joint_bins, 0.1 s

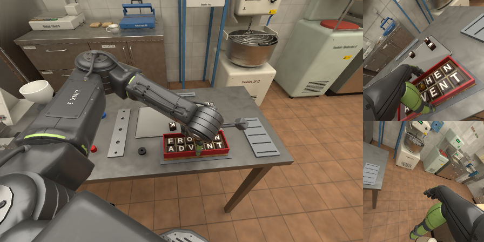R joints 143 78 -96 102 95 -98 24, 391 -413 348, 0 0 -100, 100 0 0, 96, tips 15 -12 123, 21 106 124, 4 106 125, -13 107 122, -28 104 102. L joints 95 34 -103 127 60 -102 125, 404 133 43, -5 1 -100, -84 -54 4, 86, tips 15 2 124, 24 -99 125, 6 -99 125, -10 -43 55, -22 -41 51. Torso joints 401. Base. Head 27 47. Camera 94 34 490, 61 31 -73, 45 -89 0

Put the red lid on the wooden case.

128 128 128 128 128 128 128 255 128 128 128 128 128 128 128 128 128 128 128 128 128 128 128 127 127 126 128 125 127 130 188 128 128 128 128 128 128 128 128 128 128 128 128 128 128 128 128 128 128 128 128 128
